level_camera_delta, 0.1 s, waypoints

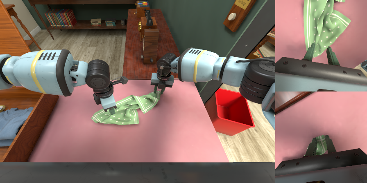R 124 522 408, -3 100 1, 99 3 -15, 28. L -120 451 256, 1 100 0, 38 0 -93, 38. Base. Head 0 52. Camera 535, 0 79 62, 100 0 0

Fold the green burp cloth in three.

R499503500500500499493 L500501500500500500500 B500500500 E498500
